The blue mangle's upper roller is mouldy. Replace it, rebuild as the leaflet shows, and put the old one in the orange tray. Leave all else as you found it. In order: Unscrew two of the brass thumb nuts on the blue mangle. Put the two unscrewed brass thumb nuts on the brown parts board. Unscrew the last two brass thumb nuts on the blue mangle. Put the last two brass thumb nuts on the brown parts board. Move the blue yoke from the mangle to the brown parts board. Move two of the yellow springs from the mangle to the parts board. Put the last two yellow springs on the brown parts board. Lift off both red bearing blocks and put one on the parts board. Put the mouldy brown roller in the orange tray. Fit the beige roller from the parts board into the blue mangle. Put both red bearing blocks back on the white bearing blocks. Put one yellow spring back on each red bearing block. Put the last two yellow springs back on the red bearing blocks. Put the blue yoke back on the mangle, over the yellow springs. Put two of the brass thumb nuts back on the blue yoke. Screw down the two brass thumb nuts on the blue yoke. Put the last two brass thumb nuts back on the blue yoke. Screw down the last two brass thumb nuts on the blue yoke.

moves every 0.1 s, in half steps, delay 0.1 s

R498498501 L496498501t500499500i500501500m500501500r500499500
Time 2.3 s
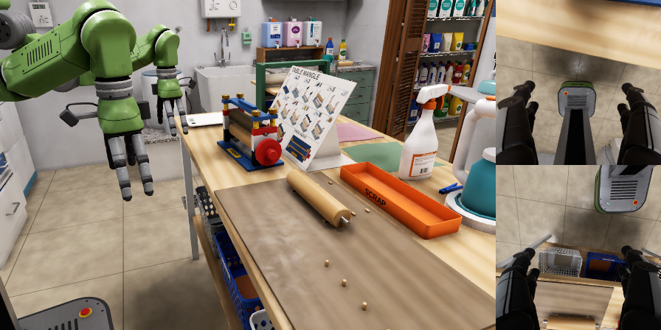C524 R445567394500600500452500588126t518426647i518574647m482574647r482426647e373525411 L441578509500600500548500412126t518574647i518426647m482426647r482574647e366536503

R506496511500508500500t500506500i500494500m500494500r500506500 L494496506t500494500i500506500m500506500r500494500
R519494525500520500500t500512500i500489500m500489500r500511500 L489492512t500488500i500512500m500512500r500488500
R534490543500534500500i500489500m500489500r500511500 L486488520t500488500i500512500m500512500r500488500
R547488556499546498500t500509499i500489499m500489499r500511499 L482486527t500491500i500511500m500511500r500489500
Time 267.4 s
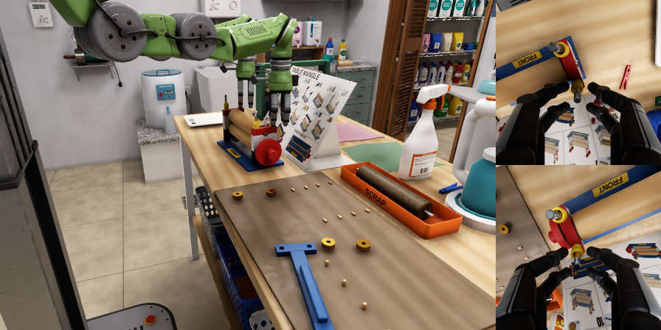C524 R525572499499600500497500600026t519478646i518520646m482520647r482480647e469509445 L499572556498600501497499600027t518521646i518478646m482479646r482521647e432517518

R499458496 L497460497
R499448496 L497450499
R497446497 L497446497
R497446497 L499446496
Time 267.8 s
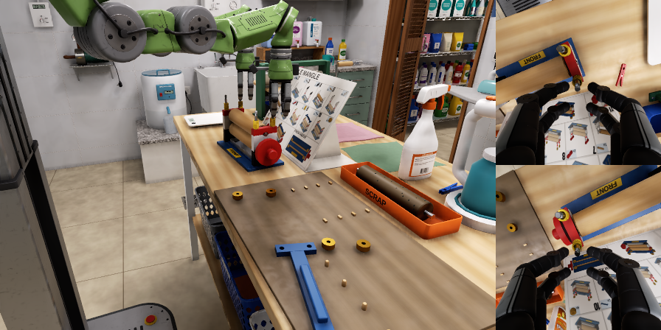C524 R525563499499600500497500600026t519479646i518521646m482521647r482479647e469506445 L499563556498600502497498600027t518521646i518478646m482479646r482521647e433514518

R497454486500496500500t500494500i500506500m500506500r500494500 L495448498500496500500i500501500m500501500r500499500
R499466462500490500500i500507500m500507500r500493500 L487448500500488500500t500496499i500506498m500506498r500493498
R498486435500480500500 L479450501498478501500t500499500i500502500m500502500r500498500
R500506411500472500500 L473452501497468499500t500498500i500503499m500503499r500496499
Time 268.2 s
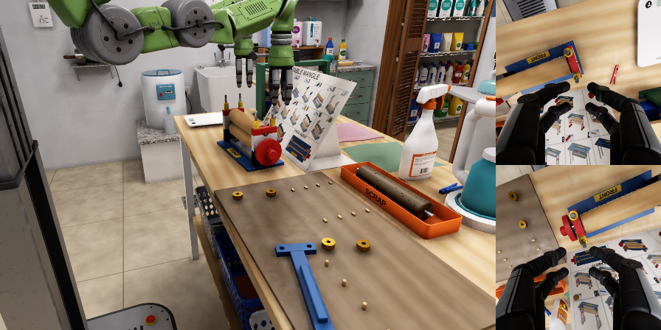C524 R525554494500600501492499600036t519474646i518526646m482526647r482475647e468502443 L497552556498600501491498600022t518519646i518481646m482482646r482518646e433508519

R500522396498468501500t500499500 L468454501499464498500t500494499i500509498m500508498r500491498
R498528392498466501500 L470458500499466498500t500501500i500500501m500499500r500500501e484478502
R500530392498466501500e483548445 L475464500497470499500t500496499i500506499m500506499r500494499e485470501
R501530394498466501500 L482474502498478501500t500502501i500496502m500496502r500505502e489474500
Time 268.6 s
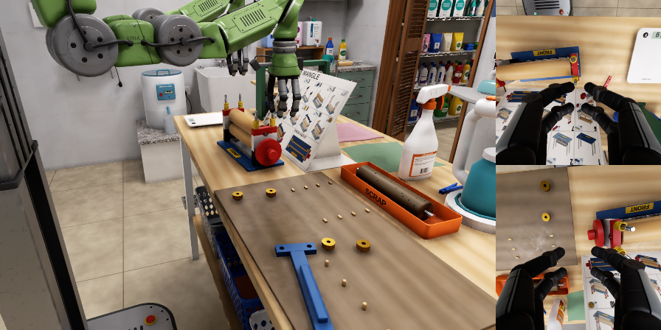C524 R525559473500600500468500595039t519472646i518528646m482528647r482473647e463510431 L492543557500600500466500594016t518517646i518485645m482485645r482514646e429504519

R500532396499466503500 L487486500500488500500r500504501
R501530396500466500500
R500530396500466500500 L497498499
R500530396498466501500
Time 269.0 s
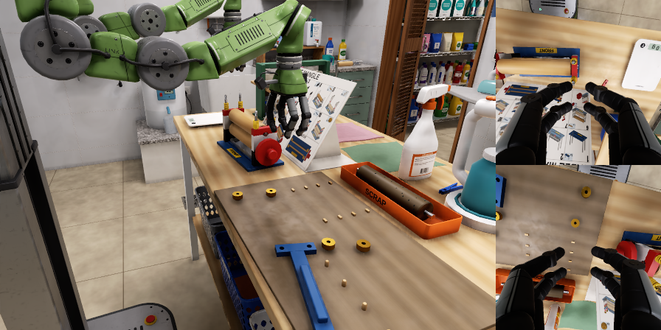C524 R526566450500600501445499583039t519472646i518528646m482528647r482473647e458520419 L490540557501600500459500591019t518518646i518483647m482483646r482517647e426501518

R500530396498466501500
R500528396497468499500
R500528396497468499500
R500528396497466499500
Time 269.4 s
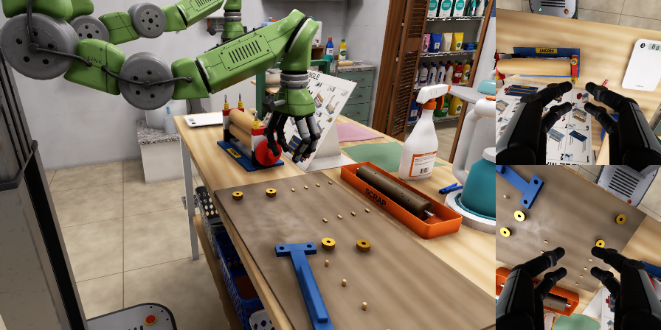C524 R526572428500600500426500567039t519472646i518528646m482528647r482473647e454526410 L490540557501600500459500591019t518518646i518482647m482482647r482518647e426501518

R500528396500466500500
R498530397500466500500
R500530396497466499500
R500528398497466499500
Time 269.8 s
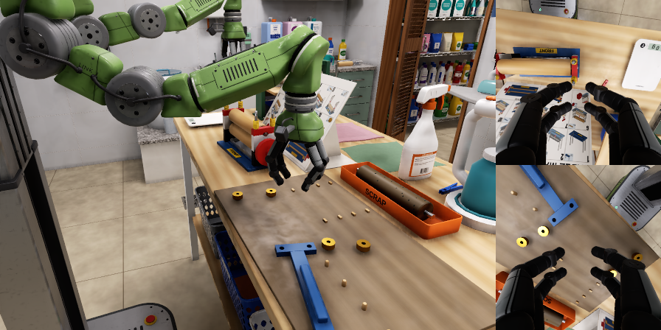C524 R526579406500600501411499546039t519472646i518528646m482528647r482473647e451532403 L490540557501600500459500591019t518518646i518482647m482482647r482518647e427501519

R500526398497466499500
R500528396499466498500
R500528396499468498500
R498528397497466499500
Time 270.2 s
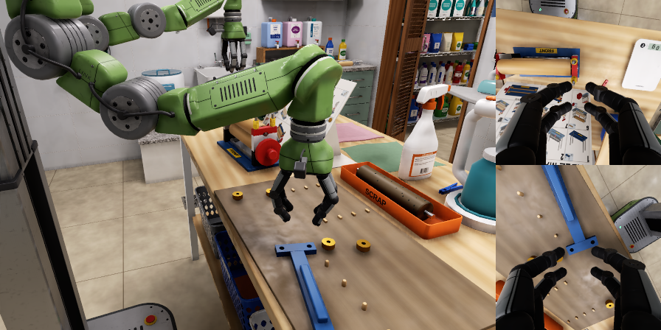C524 R527585383500600501403500523039t519472646i518528646m482528647r482473647e452536397 L490540557501600500459500591019t518518646i518482647m482482647r482518647e427501519

R499526401497466499500
R500524404497468499500
R501520419497474499500
R499514443499482498500
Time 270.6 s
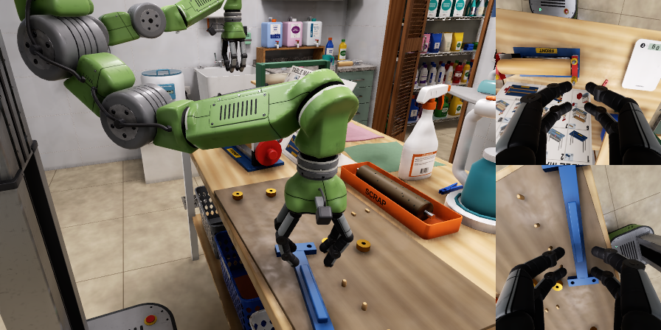C524 R527591362500600501400500499039t519472646i518528646m482528647r482473647e455537389 L490540557501600500459500591019t518518646i518482647m482482647r482518647e427501519

R499508466497488499500
Re505508496 Le503498501
R497498499
hold
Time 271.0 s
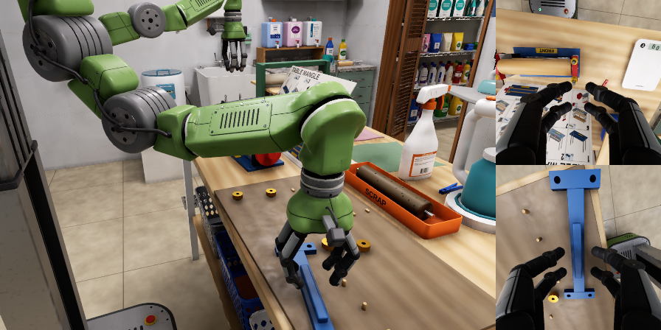C524 R527593356500600500400500491039t519472646i518528646m482528647r482473647e457538386 L490540557501600500459500591019t518518646i518482647m482482647r482518647e427501518

hold
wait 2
R499498503 L496500501
hold
hold
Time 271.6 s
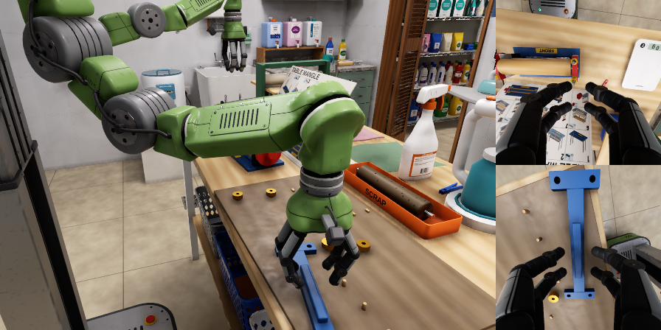C524 R527593356500600500400500491039t519472646i518528646m482528647r482473647e457538386 L490540557501600500459500591019t518518646i518482647m482482647r482518647e426501518

L496500501
hold
R498502501
R498522501502500499500
R498542501
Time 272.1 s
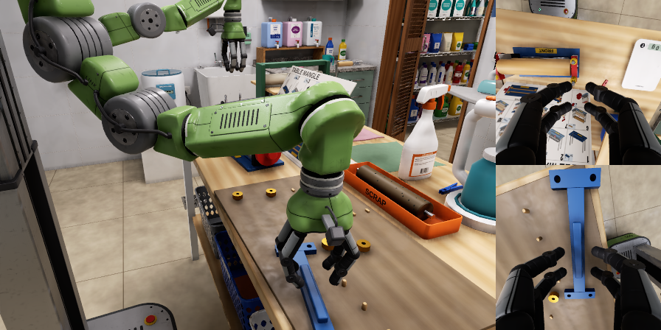C524 R528594356500600500400500491039t519472646i518528646m482528647r482473647e457539386 L490541557501600500459500591019t518518646i518482647m482482647r482518647e426501519

R500544500
R498536501
R498524501
R496518501
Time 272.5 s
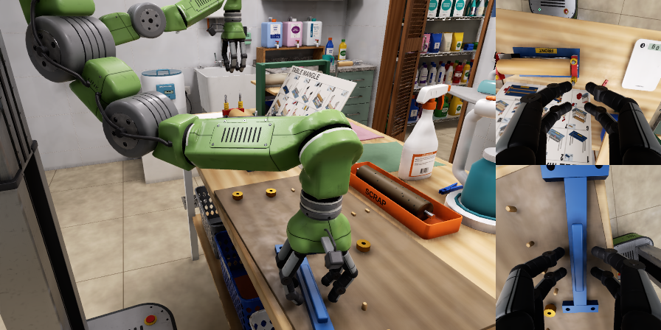C524 R528603356500600501400500491039t519472646i518528646m482528647r482473647e457540386 L490541557501600500459500591019t518518646i518482647m482482647r482518647e426501519

R496510501
hold
hold
Rt500502500i500498500m500497500r500503500
Rt500504500i500495500m500495500r500505500
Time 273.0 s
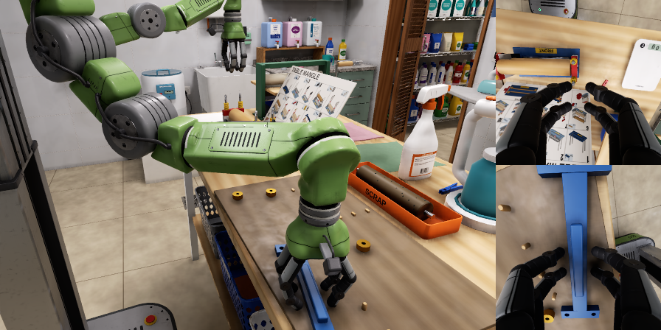C524 R528605356500600500400500491039t519472646i518528646m482528647r482473647e456541386 L489541557501600500459500591019t518518646i518482647m482482647r482518647e426501519

Rt500504500m500495500r500505500
Rt500504500i500495500m500495500r500505500
Rt500504500i500495500m500495500r500505500
Rt500504500i500495500m500495500r500505500
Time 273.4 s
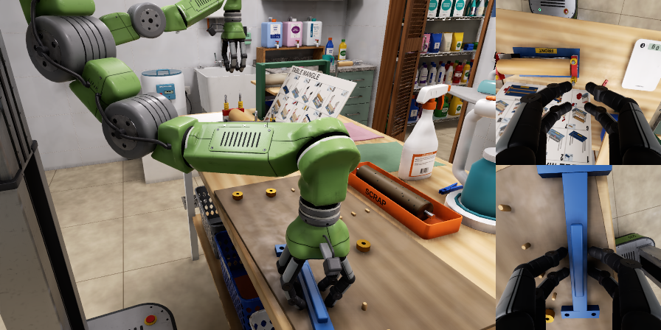C524 R528605356500600500400500491029t519477646i518522646m482522647r482478647e456541386 L490541557501600500459500591019t518518646i518482647m482482647r482518647e426501519

Rt500504500i500495500m500495500r500506500
Rt500503499i500495499m500494498r500506498
Rt500511496i500483494m500482493r500519493
Rt500519492i500472487m500471486r500530486
R498496501t500522490i500469484m500468484r500533483
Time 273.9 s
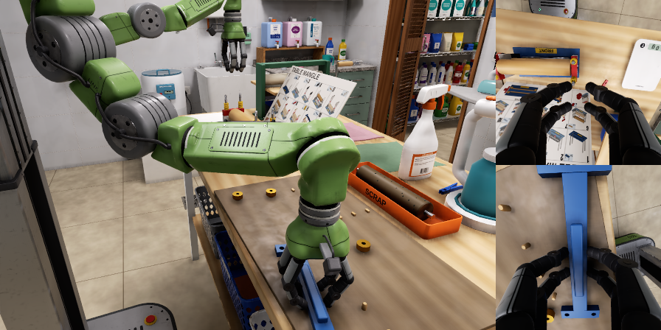C524 R528605356500600500400500491023t519480646i518519646m482519647r482480647e456541386 L490541557501600500459500591019t518518646i518482647m482482647r482518647e426501519

R498482501
R499466503
R498450511
R495440529
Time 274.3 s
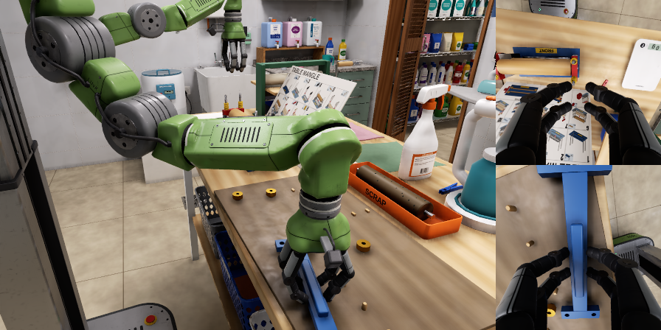C524 R528601357500600500400500492022t519481646i518519646m482519646r482481646e456540387 L490541557501600500459500591019t518518646i518482647m482482647r482518647e426501519

R495442559500496500500
R494448585500494500500
R492454598501494502500
R491454601501494502500
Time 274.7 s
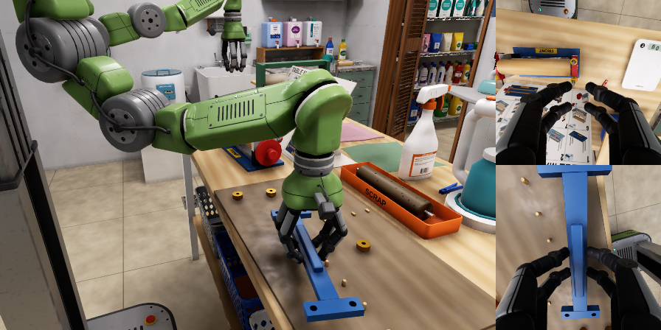C524 R527590370501600500401501489022t519481646i518519646m482519646r482481646e453539391 L490541557501600500459500591019t518518646i518482647m482482647r482518647e426501519

R491454601
R491456601502494499500
R492456598503494501500
R492456598503494501500
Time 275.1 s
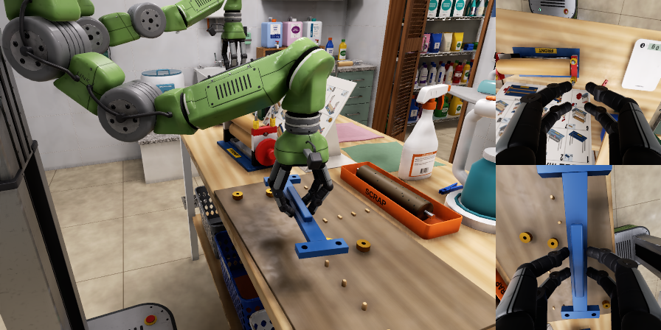C524 R525581392501600500401501485022t519481646i518519646m482519646r482481646e450537398 L490541557501600500459500591019t518518646i518482647m482482647r482518647e426501519

R493456600503494501500
R491456601501494502500
R488454600500494500500
R486456598502494499500e501460527
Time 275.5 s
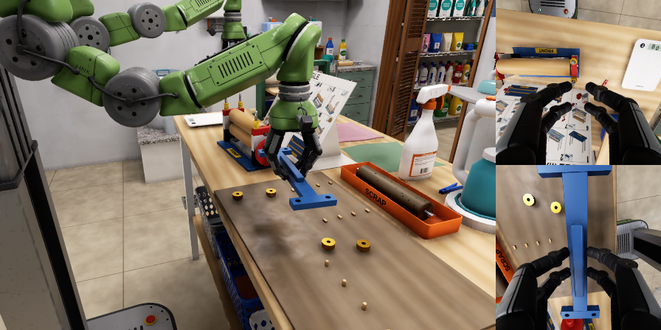C524 R523572413500600499402500480022t519481646i518519646m482519646r482481646e450532404 L490541557501600500459500591019t518518646i518482647m482482647r482518647e426501519

R481456598503494501500e501450527
R479454596503494501500e504452528
R477456597e504454530
R479454596502496499500e507456532
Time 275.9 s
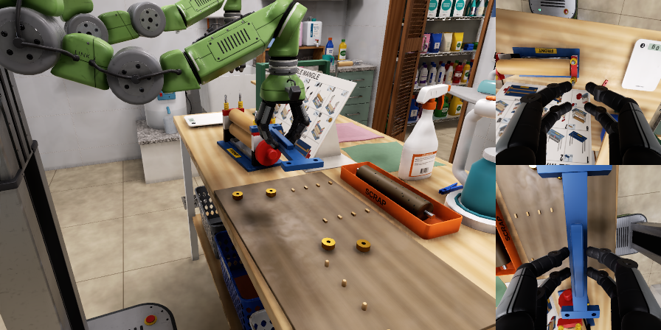C524 R520563434500600500403500476022t519481646i518519646m482519646r482481646e449524409 L489541557501600500459500591019t518518646i518482647m482482647r482518647e426501518

R477458597500494500500
R478460599500492500500
R478470601503494501500
R478478601503494501500
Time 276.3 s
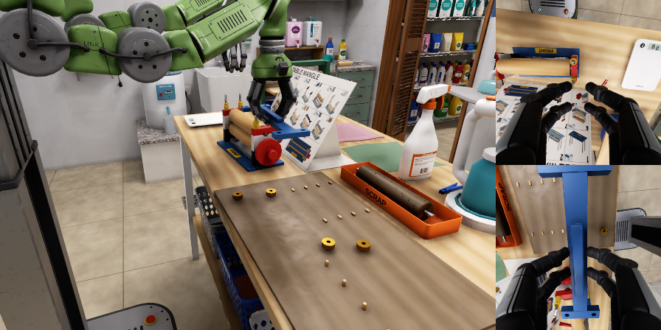C524 R515555455500600499404500472022t519481646i518519646m482519646r482481646e451515417 L490541557501600500459500591019t518518646i518482647m482482647r482518647e426501518

R476488602502494499500
R476494602502494499500
R476496602502494499500
R477494603502494499500
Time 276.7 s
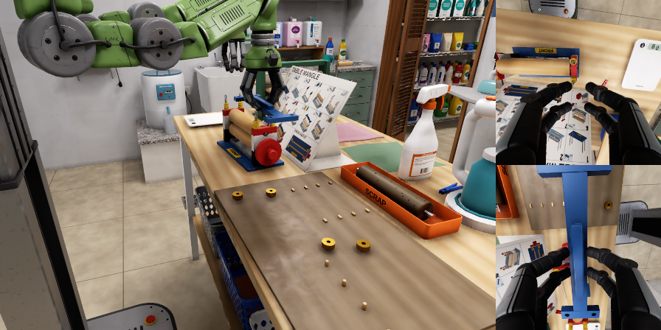C524 R511554477500600499405500468022t519481646i518519646m482519646r482481646e454511427 L489541558501600500459500591019t518518646i518482647m482482647r482518647e426501518

R476496602502494499500
R476496602502494499500
R478496601502494499500
R478494601504494499500
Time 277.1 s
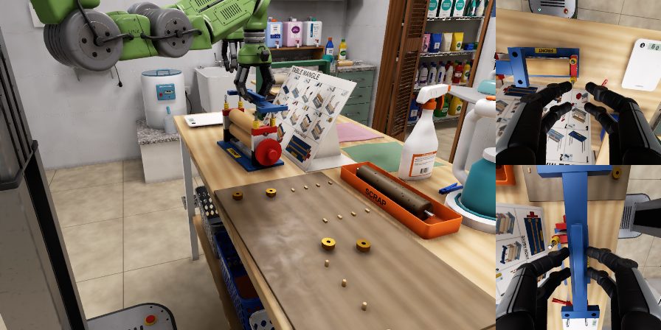C524 R506554500500600499407499464022t519481646i518519646m482519646r482481646e457507441 L489541558501600500459500591019t518518646i518482647m482482647r482518647e426501518

R479498596504494499500
R480502588502494499500
R485508565
R491510539503498497500
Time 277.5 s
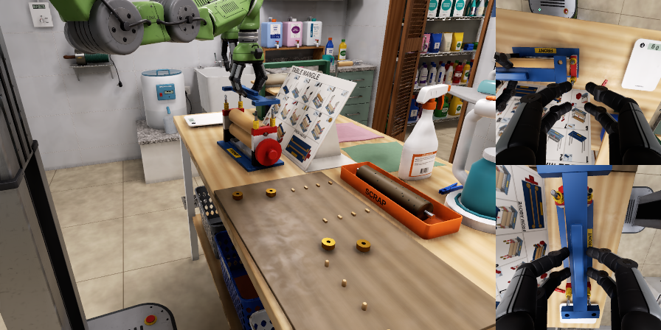C524 R501555521499600499408499460022t519481646i518519646m482519646r482481646e459500455 L489541558501600500459500591019t518518646i518482647m482482647r482518647e426501518

R495508515
R500500500
hold
hold
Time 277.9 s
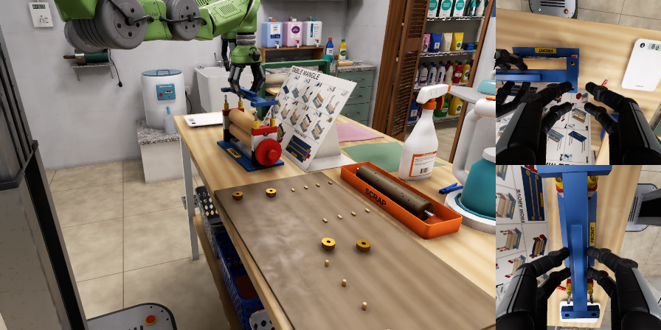C524 R501557524500600500409500459022t519481646i518519646m482519646r482481646e459500459 L489541558501600500459500591019t518518646i518482647m482482647r482518647e426501518

hold
hold
hold
R498494494
